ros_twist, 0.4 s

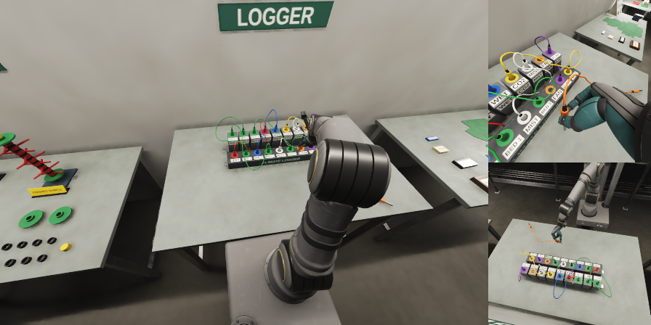R 490 -184 1035, 42 36 -83, 12 -93 -34, 2, tips 13 30 104, 13 51 106, 5 38 54. Base. Camera 15 146 1544, 63 -10 -77, -16 -99 0

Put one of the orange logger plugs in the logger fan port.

twist: {linear: {x: 0.097, y: -0.067, z: -0.004}, angular: {x: -0.26, y: -0.45, z: 0.48}}
gripper: {position: 0.000}
thumb: {thumb_x: 0.001, thumb_y: 0.006, thumb_z: -0.002}
index: {index_x: 0.001, index_y: -0.005, index_z: -0.003}
middle: {middle_x: 0.000, middle_y: 0.000, middle_z: 0.000}
cmd_vel: {linear: {x: 0.000, y: 0.000}, angular: {z: 0.000}}
